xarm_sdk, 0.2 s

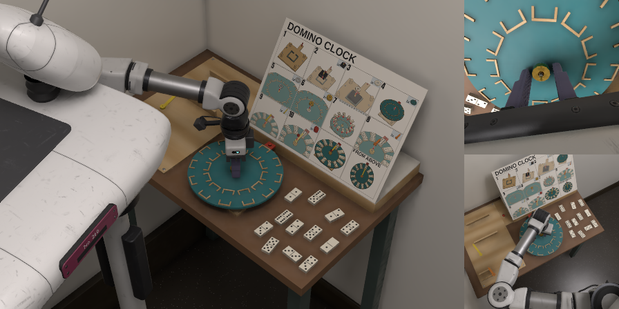R 650 -88 47, 0 0 -100, 87 50 0, 34. Base. Camera -527 -735 1422, 62 35 -70, 47 -88 -2
arm.set_servo_cartesian([650.3, -87.7, 46.7, 179.8, 0.1, 120.1])
arm.set_gripper_position(264)
base.move(0.0, 0.0, 0.0)

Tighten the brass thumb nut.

arm.set_servo_cartesian([649.8, -87.3, 46.8, 179.9, 0.1, 152.1])
base.move(-0.2, -0.1, 0.0)
